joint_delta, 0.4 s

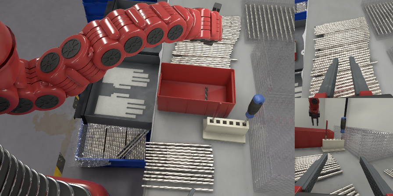R joints -30 3 28 18 -40 16 -90, 630 49 798, 46 88 -7, 89 -46 3, 80. L joints 25 38 5 -12 -49 -14 -100, 625 661 833, 9 63 -77, 99 -10 3, 26. Torso joints 545. Camera 492 -147 1642, -7 52 -85, 99 12 0

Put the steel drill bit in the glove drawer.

R500500502501501499504500 L302505604539625433334500 T498
